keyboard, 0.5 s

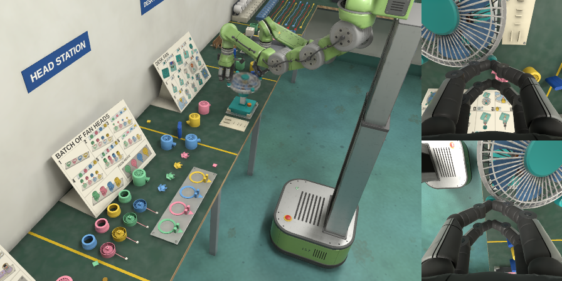R 292 999 1761, 0 100 -1, -92 0 39, 0, tips 19 -4 145, 18 6 145, -18 5 145, -18 -5 145. L 104 998 1684, 0 100 0, -38 0 -93, 0, tips 18 2 145, 18 -7 145, -18 -4 146, -18 5 146. Base. Camera 1197, 2 64 77, 100 -3 0

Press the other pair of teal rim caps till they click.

R> a2 r32 w2 thumb 0 -6 4 index 0 5 4 middle 0 6 4 ring 0 -6 5 L> r28
